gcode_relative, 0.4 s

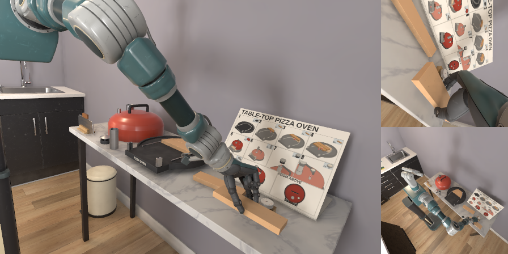R 381 -659 936, 1 -55 -83, 100 2 0, 50, tips 16 13 125, 23 77 125, 6 77 125, -10 43 56, -22 41 51. Base. Camera -135 -888 1284, 72 65 -26, 69 -72 9

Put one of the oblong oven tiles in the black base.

G91 G1 X6.3 Y25.7 Z1.6 A0.0 B0.0 C0.0 S35.0
